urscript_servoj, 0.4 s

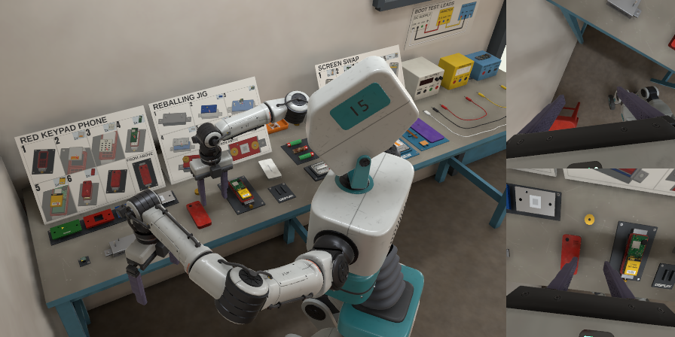R joints 108 4 -105 65 -68 86 -87, 521 -3 62, -1 0 -100, -57 -82 1, 64. L joints -24 123 33 92 120 -94 19, 426 412 173, 0 0 -100, 0 -100 0, 128. Torso joints 239. Base. Camera -124 954 1166, 35 -68 -65, -88 -47 1
servoj([1.8844, 0.0785, -1.8298, 1.1390, -1.1828, 1.5047, -1.5252]) # right
rq_move(127) # right
servoj([-0.4127, 2.1541, 0.5784, 1.6038, 2.1020, -1.6361, 0.3365]) # left
rq_move(0) # left
set_torso([0.239])
set_base([0.000, 0.000, 0.0000])

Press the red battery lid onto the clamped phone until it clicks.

servoj([1.7983, -0.1505, -1.8325, 0.7647, -1.2026, 1.5331, -1.6517]) # right
servoj([-0.4132, 2.1537, 0.5786, 1.6034, 2.1028, -1.6361, 0.3361]) # left
set_base([0.000, 0.000, -0.0005])
